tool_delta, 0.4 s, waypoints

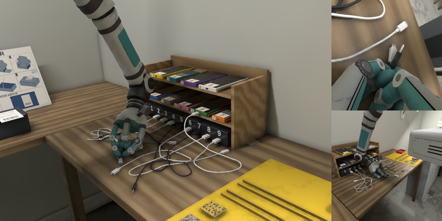R -159 452 878, -23 65 -72, -90 14 41, 6, tips 0 -3 140, -21 7 91, 9 12 147, 15 4 114, 10 -7 116. Base. Camera 459, -2 34 94, 100 7 0

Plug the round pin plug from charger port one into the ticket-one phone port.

R501499501501492500497t500501499i500500502m499497498r499495496l501502499
